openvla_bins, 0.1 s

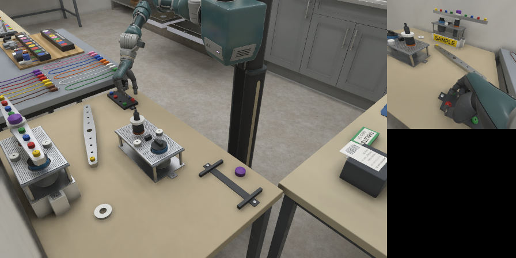R -263 -149 1206, 35 89 30, -67 46 -58, 14, tips 15 26 124, 15 68 125, 6 43 75, -10 40 66, -21 39 60. Base. Camera 1458, -1 -80 -60

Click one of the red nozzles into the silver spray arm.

128 133 133 128 135 133 38 128 128 128 128 128 128 128 128 128 128 128 128 128 128 128 128 128 128
